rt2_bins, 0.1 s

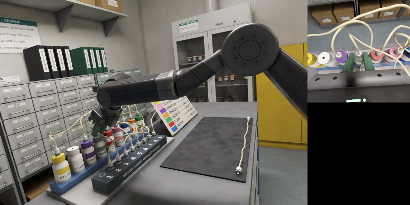R 883 81 144, 67 0 -74, 0 -100 1, 24. Base. Camera 331 519 356, 53 -82 -19, -85 -52 -13

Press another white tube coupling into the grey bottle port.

0 128 128 128 128 128 128 189 128 128 128
